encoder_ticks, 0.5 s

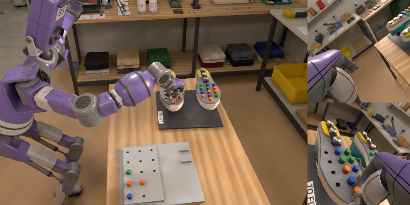R joints 129 42 -78 68 98 -66 -16, 674 -199 157, 5 4 -100, 75 66 6, 3, tips 14 33 123, 16 59 125, 7 45 63, -10 43 56. L joints 159 70 -67 105 95 -110 35, 418 331 359, 0 0 -100, -100 0 0, 96, tips 15 12 123, 21 -106 124, 4 -106 125, -13 -107 122. Torso joints 299. Base. Camera 494 -1205 911, 7 79 -60, 100 -10 -1
3514,2531,1162,2826,3164,1295,1861,3,14,33,123,16,59,125,7,45,63,-10,43,56,3858,2847,1285,3239,3125,794,2449,96,15,12,123,21,-106,124,4,-106,125,-13,-107,122,299,0,0,2048

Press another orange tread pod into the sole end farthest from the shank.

3534,2506,1160,2792,3162,1244,1857,4,14,32,123,15,60,125,7,45,63,-10,44,56,3861,2846,1286,3239,3126,792,2449,96,15,12,123,21,-106,124,4,-106,125,-13,-107,122,298,0,0,2048
